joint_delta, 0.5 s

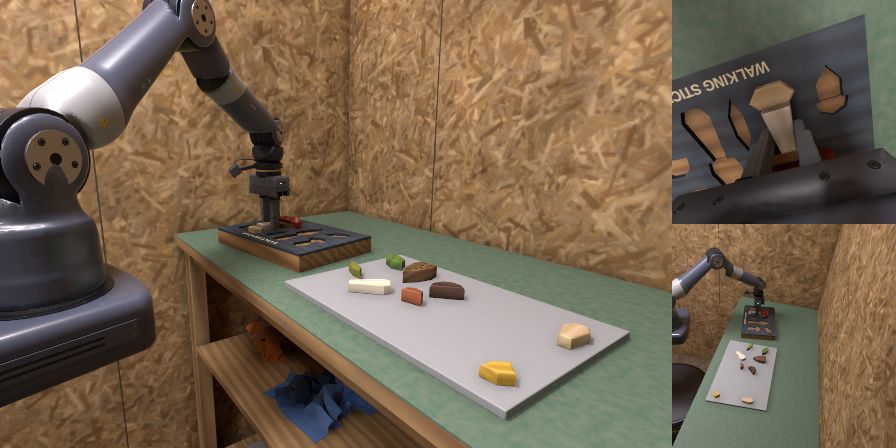R joints -18 58 60 0 61 25, 606 183 58, 0 0 -100, 11 99 0, 27. Torso joints 499. Camera -89 -609 286, 75 62 -22, 64 -77 0

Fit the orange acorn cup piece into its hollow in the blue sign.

R501500502500499499509
